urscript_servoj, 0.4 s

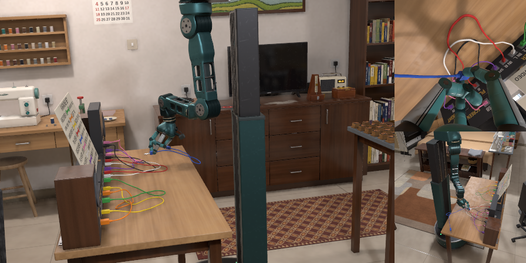R joints 50 -13 113 -6 -100 -75, 293 -165 67, 53 23 -82, 74 34 58, 22, tips 0 29 106, 13 7 150, -13 7 150. Torso joints 792. Base. Camera 183 1849 628, -4 -97 -23, -100 6 -5
servoj([0.8644, -0.2289, 1.9791, -0.1017, -1.7435, -1.3049])
rq_move(216)
set_thumb([0.000, 0.029, 0.106])
set_index([0.013, 0.007, 0.150])
set_middle([-0.013, 0.007, 0.150])
set_torso([0.792])
set_base([0.000, 0.000, 0.0000])

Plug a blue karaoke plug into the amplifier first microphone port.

servoj([0.4229, -0.2853, 2.0261, -0.0748, -1.7773, -0.7719])
rq_move(242)
set_index([-0.005, -0.002, 0.138])
set_middle([0.005, -0.002, 0.138])
set_base([0.000, 0.000, 0.0001])
